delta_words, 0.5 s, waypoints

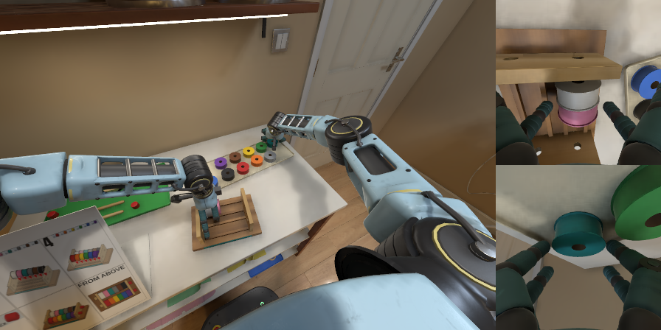R 132 542 695, 6 79 61, -100 0 10, 65, tips 18 -41 131, 19 41 132, -19 41 131, -19 -41 131. L -130 520 279, -4 99 14, -24 -14 96, 112, tips 19 92 116, 19 -95 112, -19 -42 131, -19 41 131. Base. Camera 1362, 0 74 68, 100 0 0

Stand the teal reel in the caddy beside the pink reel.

R left 1 up 2 close 26t500509500i500492500m500492500r500508500 L right 7 up 59 away 23 tipaway 2 ccw 3 tipright 5t500500500i500501501m500500500r500501501 B500500500
